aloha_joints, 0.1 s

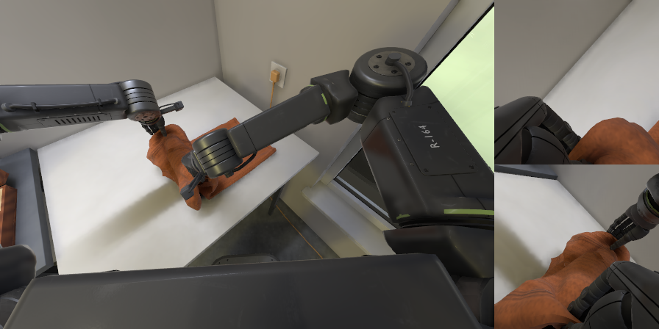R joints 98 10 -102 123 -126 64 -101, 358 120 922, -1 2 -100, 69 72 0, 1, tips 12 29 105, 18 43 106, 2 43 106, -11 39 103, -23 40 92. L joints 111 51 -121 112 58 -75 98, 542 260 922, -1 2 -100, -86 -51 0, 1, tips 12 -29 105, 16 -44 106, 2 -42 106, -10 -39 102, -23 -40 92. Torso joints 666. Base. Head -3 56. Camera 125 -2 1324, 55 -3 -83, -5 -100 0
[1.938, 0.888, -2.117, 1.956, 1.020, -1.303, 1.712, 0.02, 0.012, -0.029, 0.105, 0.016, -0.044, 0.106, 0.002, -0.042, 0.106, -0.010, -0.039, 0.102, -0.023, -0.040, 0.092, 1.713, 0.183, -1.776, 2.143, -2.202, 1.118, -1.769, 0.01, 0.012, 0.029, 0.105, 0.018, 0.043, 0.106, 0.002, 0.043, 0.106, -0.011, 0.039, 0.103, -0.023, 0.040, 0.092, 0.666, 0.000, 0.000, 0.000, -0.052, 0.979]

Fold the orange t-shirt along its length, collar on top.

[1.962, 0.875, -2.145, 1.951, 1.049, -1.340, 1.674, 0.01, 0.015, -0.051, 0.097, 0.017, -0.032, 0.101, 0.004, -0.035, 0.103, -0.010, -0.038, 0.102, -0.023, -0.040, 0.092, 1.677, 0.197, -1.762, 2.147, -2.225, 1.077, -1.743, 0.00, 0.015, 0.052, 0.097, 0.016, 0.031, 0.101, 0.004, 0.035, 0.103, -0.011, 0.038, 0.102, -0.023, 0.040, 0.092, 0.666, 0.000, 0.000, 0.000, -0.052, 0.979]
